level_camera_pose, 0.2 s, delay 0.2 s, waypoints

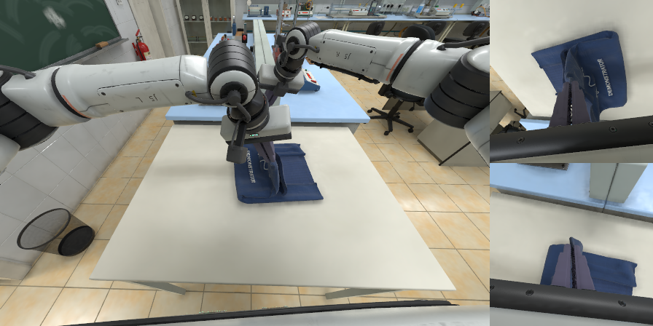R 71 316 565, -23 87 43, 97 20 12, 5. L 67 314 306, 32 90 30, -95 28 16, 3. Base. Head -3 48. Camera 1332, 0 74 67, 100 0 0
R518579391477587543597520512005 L517579327532590530405528516003 B500500500 E500500

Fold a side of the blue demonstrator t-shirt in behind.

R505571391481587546598517509003 L504569327532590530406529516003
